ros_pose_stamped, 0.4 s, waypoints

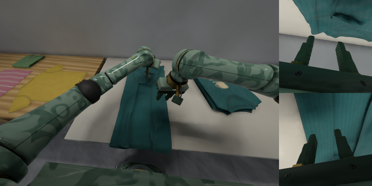R 436 -84 122, 10 17 -98, -17 97 15, 35. L 710 -47 101, 64 -31 -70, 37 93 -7, 43. Base. Camera 165 6 488, 62 5 -78, 8 -100 0
right_pose: {position: {x: 0.4356, y: -0.0836, z: 0.1219}, orientation: {x: -0.079, y: 0.992, z: 0.079, w: 0.058}}
right_gripper: {position: 0.0347}
left_pose: {position: {x: 0.7097, y: -0.0467, z: 0.1008}, orientation: {x: 0.162, y: 0.908, z: -0.104, w: 0.372}}
left_gripper: {position: 0.0431}
base: {forward: 0.0000, left: 0.0000, turn_left: 0.000}

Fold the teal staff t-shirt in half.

right_pose: {position: {x: 0.5617, y: -0.1340, z: 0.1191}, orientation: {x: -0.174, y: 0.964, z: 0.052, w: 0.195}}
right_gripper: {position: 0.0362}
left_pose: {position: {x: 0.6991, y: 0.0672, z: 0.1099}, orientation: {x: 0.185, y: 0.916, z: -0.079, w: 0.347}}
base: {forward: 0.0000, left: -0.0001, turn_left: 0.000}
